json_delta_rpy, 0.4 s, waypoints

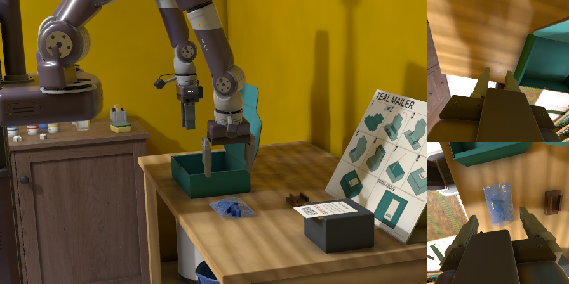R 426 -257 889, 0 17 -99, 100 0 0, 94. L 429 195 920, 0 1 -100, 1 -100 -1, 36. Base. Camera -12 -1885 1322, 24 95 -21, 97 -25 -4

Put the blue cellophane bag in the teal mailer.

{"right": {"position": {"x": 2.2, "y": -5.3, "z": -48.6}, "rotation": {"roll": -0.1, "pitch": 0.1, "yaw": 0.7}}, "left": {"position": {"x": 0.1, "y": -0.2, "z": 0.0}, "rotation": {"roll": 0.0, "pitch": -0.1, "yaw": 0.0}}, "base": {"forward": 0.0, "left": 0.2, "turn_left": 0.0}}
